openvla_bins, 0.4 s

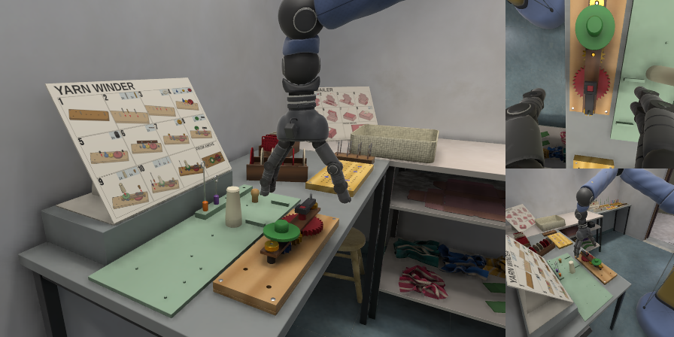R 112 46 742, 6 97 24, -87 -7 48, 152, tips 0 -90 177, 15 89 179, -15 87 179. Base. Camera 373, 0 -96 -29

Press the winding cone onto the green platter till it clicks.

123 126 129 128 128 128 228 128 138 128 128 118 128 128 118 128 128 128 128
